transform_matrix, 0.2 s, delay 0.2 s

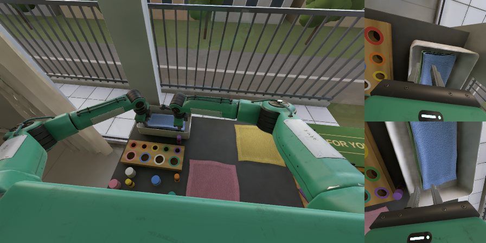R 595 61 86, 14 -1 -99, 99 -5 14, 30. L 602 261 84, 13 -2 -99, 99 -5 13, 30. Base. Head 5 52. Camera 131 8 723, 61 5 -79, 9 -100 0
right matrix: 0.047 0.989 0.139 0.595 0.999 -0.047 -0.005 0.061 0.001 0.139 -0.990 0.086; gripper: 0.030
left matrix: 0.048 0.990 0.130 0.602 0.999 -0.046 -0.017 0.261 -0.011 0.131 -0.991 0.084; gripper: 0.030
base: 0.000 0.000 0.000
head: 0.088 0.908

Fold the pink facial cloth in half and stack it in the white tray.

right matrix: 0.047 0.989 0.138 0.594 0.999 -0.047 -0.006 0.061 0.001 0.138 -0.990 0.091
left matrix: 0.048 0.991 0.128 0.602 0.999 -0.046 -0.017 0.262 -0.011 0.129 -0.992 0.089
